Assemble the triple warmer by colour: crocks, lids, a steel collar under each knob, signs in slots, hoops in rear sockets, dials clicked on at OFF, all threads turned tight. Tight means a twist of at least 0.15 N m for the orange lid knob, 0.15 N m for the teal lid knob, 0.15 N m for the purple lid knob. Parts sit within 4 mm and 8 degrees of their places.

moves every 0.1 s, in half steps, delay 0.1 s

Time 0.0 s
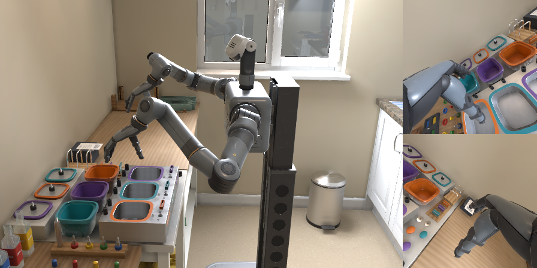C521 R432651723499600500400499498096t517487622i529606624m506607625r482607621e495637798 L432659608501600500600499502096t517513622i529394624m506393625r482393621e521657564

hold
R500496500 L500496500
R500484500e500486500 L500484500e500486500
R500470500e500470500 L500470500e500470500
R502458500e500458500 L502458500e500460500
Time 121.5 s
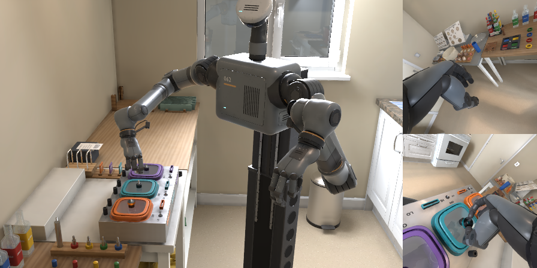C521 R440684621500600499532499405010t518527608i525563609m506544565r487542558e468620721 L555629483500600501571499570036t517480624i526427624m506427624r487460567e609647545

R503516490500498502500
R502508498
hold
hold
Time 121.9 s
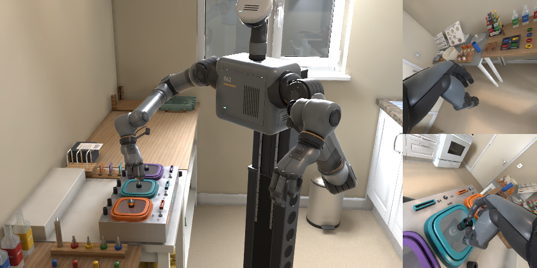C521 R440687619499600499534499406011t517527608i525563609m506545565r487542558e468622720 L556629483500600501571499570036t517480624i526427624m506427624r487460567e609647545

hold
hold
hold
hold
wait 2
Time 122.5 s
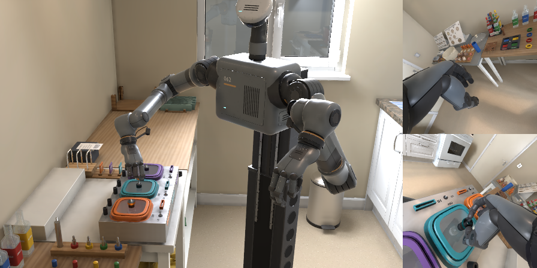C521 R440687619499600499534499406011t517527608i525563609m506545565r487542558e468622720 L555629483500600501571499570036t517480624i526427624m506427624r487460567e609647545

R500500500502500502500
R500498500505500505500
R500498498507500505500
R500498498507500505500
R500500498505500505500
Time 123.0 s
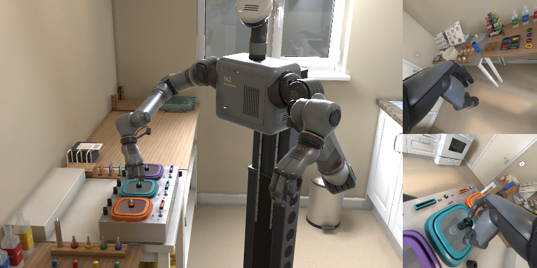C521 R440687619496600503533504406011t517527608i525563609m506545565r487542558e467621719 L555629483500600501571499570036t517480624i526427624m506427624r487460567e609647545

R500500498505502507500
R500500498507502507500
R500500498507500505500
R500498498505500505500
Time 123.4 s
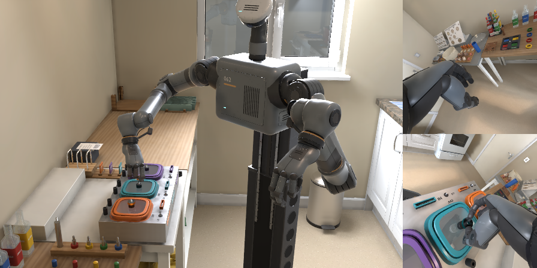C521 R440687619492599508532510406011t517527608i525563609m506545565r487542558e466621718 L555629483500600501571499570036t517480624i526427624m506427624r487460567e609647545

R500500498505500505500
R502504500
R500506500
R500506500
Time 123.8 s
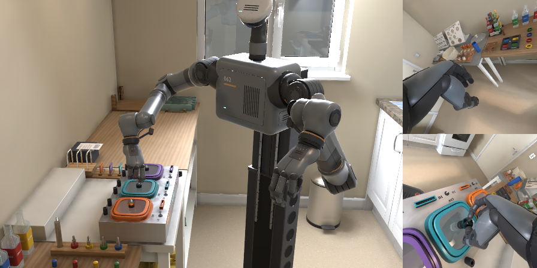C521 R440688619489599511532514406011t517527608i525563609m506545565r487542558e465621718 L555629483500600501571499570036t517480624i526427624m506427624r487460567e609647545

R500506500
R500504500
R500504500
hold
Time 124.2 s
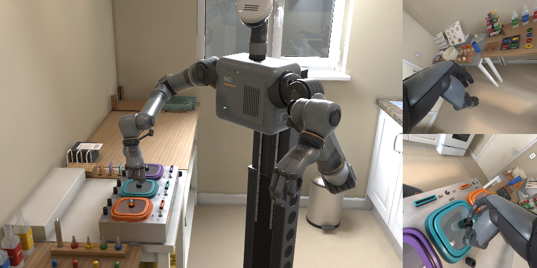C521 R440689618489599510532513406011t517527608i525563609m506545565r487542558e465622717 L555629483500600501571499570036t517480624i526427624m506427624r487460567e609647545

hold
hold
R502510500
R502520500
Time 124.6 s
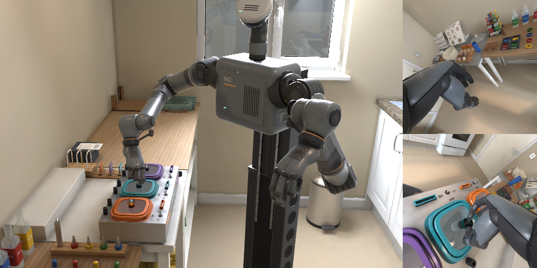C521 R440690619489599510532513406011t517527608i525563609m506545565r487542558e465622717 L555629483500600501571499570036t517480624i526427624m506427624r487460567e609647545

R500518500
R498512500i500497499
R500506500t500501500i500499500
Rt500499500i500501500
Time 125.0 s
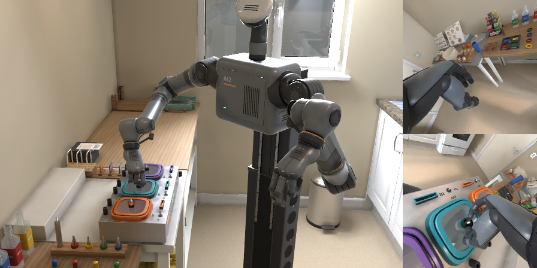C521 R440693618489599510532513406011t517527608i525563610m506545565r487542558e466624717 L555629483500600501571499570036t517480624i526427624m506427624r487460567e609647545

Rt500498500
R500502500t500497500i500502500
Rt500497500i500503500
Rt500495500i501507500m500500502r500500501
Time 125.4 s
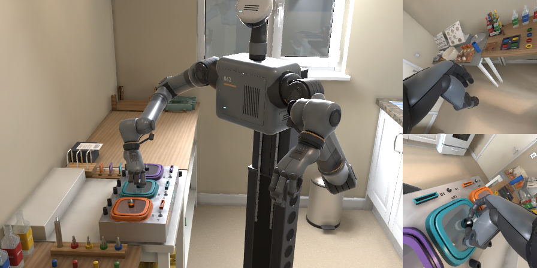C521 R440693618489599510532513406015t517524608i526566609m506545565r487542558e466624717 L555629483500600501571499570036t517480624i526427624m506427624r487460567e609647545

Rt500495500i501508500m500499505r500499505
Rm500499507r500498506
Rm500499506r500498506
Rm500500504r500499504
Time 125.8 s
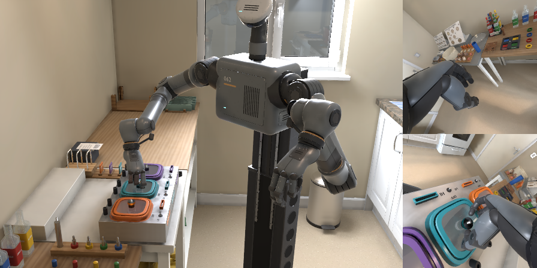C521 R440693618489599510532513406022t517519608i526573610m506544572r487540564e466624717 L555629483500600501571499570036t517480624i526427624m506427624r487460567e609647545

Rm500500503
hold
Rr500500501
hold
R500496502500498500500
R501484508500494500500
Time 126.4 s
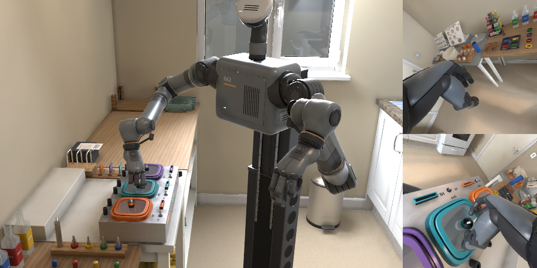C521 R440693618489599510532513406023t517519608i526573610m506544575r487540566e466624717 L555629483500600501571499570036t517480624i526427624m506427624r487460567e609647545

R503470519498486500500
R505468533496476497500
R508474544496470497500
R509482548496466497500
